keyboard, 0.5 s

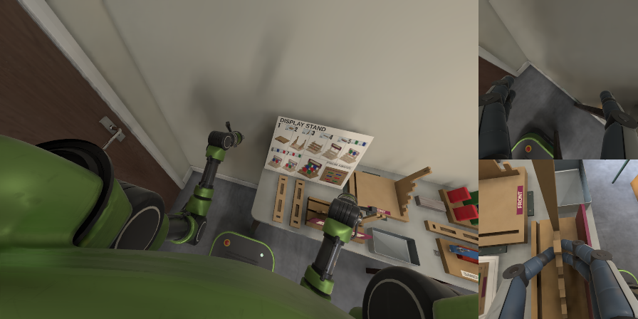R 474 705 143, 54 82 -18, -32 0 -95, 4, tips 0 -10 145, 12 11 146, -12 11 146. L -49 698 543, -17 82 54, 95 0 30, 126, tips 0 75 145, 12 -74 147, -12 -74 147. Base. Camera 808, 0 86 52, 100 0 0

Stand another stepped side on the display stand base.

R> d13 r26 w19 q9 x4
